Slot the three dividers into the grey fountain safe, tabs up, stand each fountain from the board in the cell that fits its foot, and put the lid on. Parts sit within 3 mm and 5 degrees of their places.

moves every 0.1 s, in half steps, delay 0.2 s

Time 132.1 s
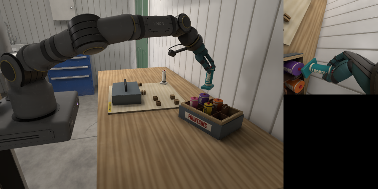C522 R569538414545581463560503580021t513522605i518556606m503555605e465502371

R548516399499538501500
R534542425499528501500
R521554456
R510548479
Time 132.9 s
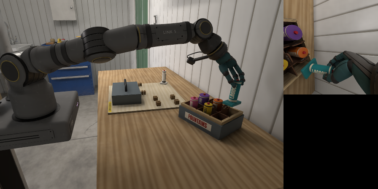C522 R580543388530581450582505557021t512522605i518556606m503555605e469509379

hold
R501502501499502501500
R501508501497504500500
R503514503
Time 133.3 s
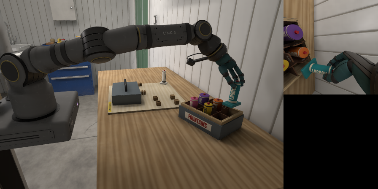C522 R580544388530581449582505557021t512522605i518556606m503555605e469509378

R501518501497504500500
R499518501
R497520503
R496520504
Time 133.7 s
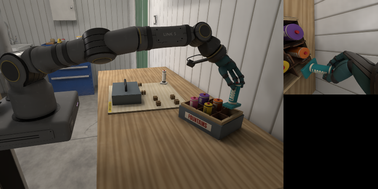C522 R580545388529580448583506555021t512522605i518556606m503555605e470510380

R496520504
R496520504
R497518503
R501512504
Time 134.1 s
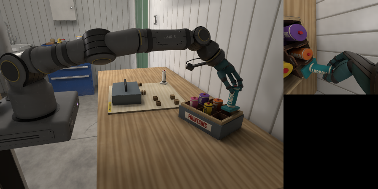C522 R580549389528580447584506554021t512522605i518556606m503555605e470511379

R504508504
R507504504
R506502503t502506499
R504504501
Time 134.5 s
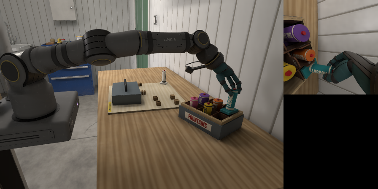C522 R580551389528580447584506554021t512522605i518556606m503555605e470511379

R501508501
R500512497501500499500
R499514496503500497500
R494524492506500491500e492496453
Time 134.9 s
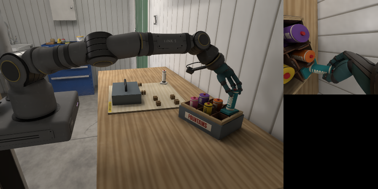C522 R581552390528580447584506554021t513522605i518556606m503555605e470513381

R490534490508500489500
R490544490508500489500
R491548494506498491500
R496544499
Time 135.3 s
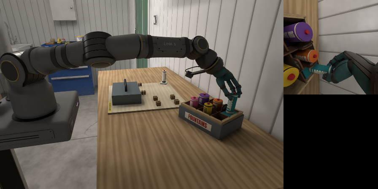C522 R580556389531580449584503554021t513522605i518556606m503555605e470512375

R497538500
R499528499
R500520500
hold
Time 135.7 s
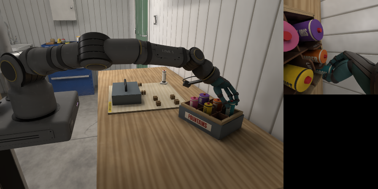C522 R579563388534580451583498555021t513522605i518556606m503555605e469513371

R500504500
hold
hold
Rt500504499i500497499
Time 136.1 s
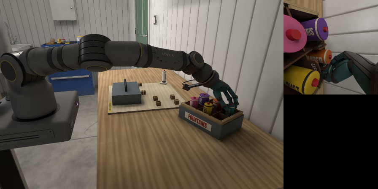C522 R579566388534580451583498555021t513522605i518556606m503555605e469514371

Rt500501500i500499500m500499500
Rt500499500i500501500m500501500
Rt500498500i500501500m500502500
Rt500498500i500502500m500502500
Rt500497500i500502500m500503500
Rt500496500i500505500m500505500
Ri500503500
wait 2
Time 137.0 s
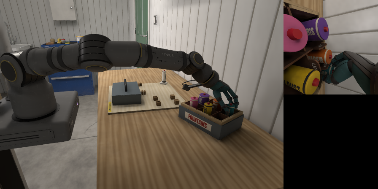C522 R579566388534580451583498555030t512518605i518561606m503560605e469514371

R500496500
R500484500t501500500
R500468500
R500446500501502501500
R496434507504506501500
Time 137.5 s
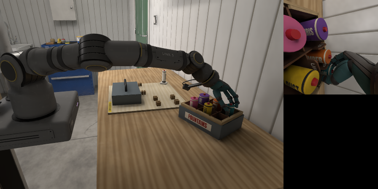C522 R579565388534580451583498555033t513516605i518562606m503562605e469514371

R482438538513526507500
R466454575524550512500
R451474608536570515500
R442488623543582513500e510498593
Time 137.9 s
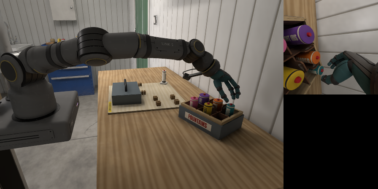C522 R578556391529583452587498549033t513516605i518562606m503562605e468510372

R438496627547586509500
R435500627548588505500
R434500625548588499500
R433500624547588495500
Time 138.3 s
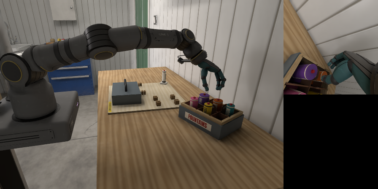C522 R568554411505594466600498507033t513516605i518562606m503562605e470508386

R435500618544584489500
R441502610541578487500
R450502588531564485500
R461502566524548487500e495504531
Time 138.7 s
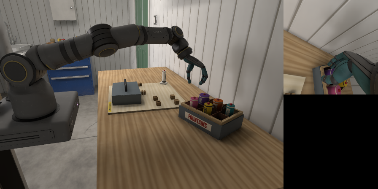C522 R558554431497600491592499461033t513516605i518562606m503562605e469508398

R477500539514528491500
hold
hold
hold
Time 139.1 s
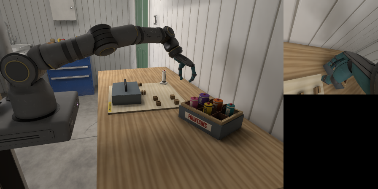C522 R552555442503600504579500438033t513516605i518562606m503562605e467508405

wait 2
B500503500
B500511500
B500524500
B500538501
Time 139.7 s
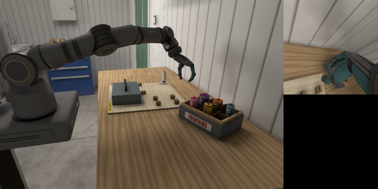C522 R552555443503600505578500438033t513516605i518562606m503562605e467508405

B500549501
B499558501
B499565501
B499570501
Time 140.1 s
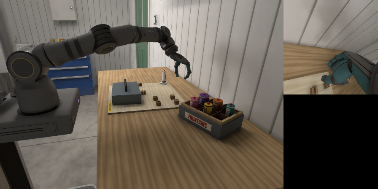C522 R549555456503600505578500438033t513516605i518562606m503562605e465508418

B500571501
B500569501
B500564501
B499556501
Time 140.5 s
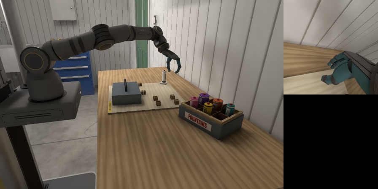C522 R543555483503600504578500438033t513516605i518562606m503562605e459508444

B499546500
B500535500
B500522500
hold
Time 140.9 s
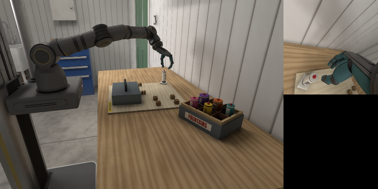C522 R538555505503600504579500438033t513516605i518562606m503562605e454508467

hold
hold
hold
hold
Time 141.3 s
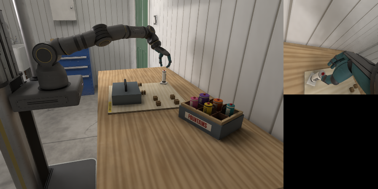C522 R537555510503600505579500438033t513516605i518562606m503562605e452508472

hold
R499516499
R499532499500498500500t500498500i500503500m501503500
R499546499
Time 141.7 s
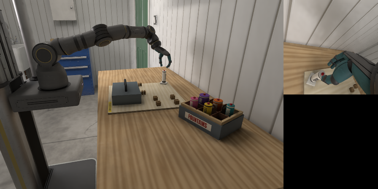C522 R537555511503600504579500438033t513516605i518562606m503562605e452508472

R500548497
R499546499
R499540499
R500526500t500499500
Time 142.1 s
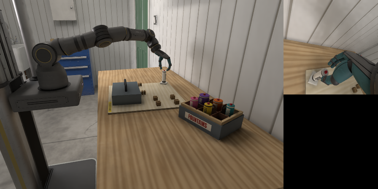C522 R536561510503600504579500439037t513515605i518564606m504565605e453510471

hold
hold
hold
hold
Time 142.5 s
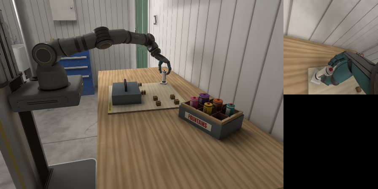C522 R536566510503600504579500439038t513514605i518565606m504565606e454511471

Rt500507500i500493500m500494500
Rt500512500i500487500m500488500
Rt500513500i500487500m500487500
Rt500505499i500492499m500494499
hold
